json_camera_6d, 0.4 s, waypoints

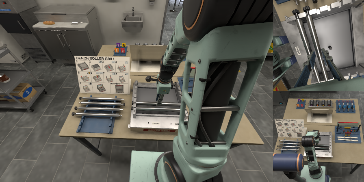R 140 61 691, -1 65 76, 4 -76 65, 28. Base. Head 3 50. Camera 716, 0 -65 -76
{"arm": {"position": [0.140, 0.061, 0.691], "rotation": [-0.999, -0.031, 0.018, 0.035, -0.762, 0.647], "gripper": 0.028}, "base": [0.000, 0.000, 0.000], "head": [0.052, 0.869]}

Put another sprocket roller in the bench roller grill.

{"arm": {"position": [0.083, 0.058, 0.679], "rotation": [-0.923, 0.297, -0.247, -0.386, -0.705, 0.595], "gripper": 0.028}, "base": [0.000, 0.000, 0.000], "head": [0.053, 0.869]}
